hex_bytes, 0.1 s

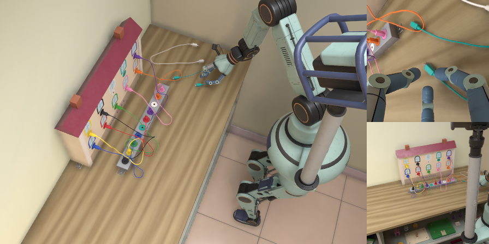R 171 1567 1126, -67 74 -12, 73 68 12, 25, tips 0 -21 147, 18 10 146, -18 10 146. Base. Camera 2420, 4 87 49, 100 -4 0

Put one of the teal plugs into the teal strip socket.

7E77F28798017EB7E9D2C800800800800800800800800800800800800
